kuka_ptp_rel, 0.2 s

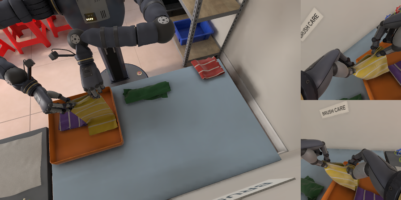R joints 101 79 -117 123 64 -11 75, 504 -194 210, 12 75 -65, 98 -1 18, 0, tips 16 40 123, 24 53 125, 6 52 124, -10 43 56, -22 42 51. L joints 90 5 -87 105 44 -100 94, 501 -90 222, 18 1 -98, -98 2 -18, 0, tips 16 -36 126, 24 -49 125, 5 -47 125, -10 -43 56, -22 -42 51. Torso joints 657. Base. Camera 900 44 847, -44 11 -89, 30 95 -3

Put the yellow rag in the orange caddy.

R: PTP_REL {A1 -0.41, A2 0.15, A3 0.26, A4 0.20, A5 -0.77, A6 0.00, A7 0.58}
R: GRIP(0.5)
L: PTP_REL {A1 -0.11, A2 -0.01, A3 -0.07, A4 0.32, A5 -0.08, A6 -0.20, A7 0.26}
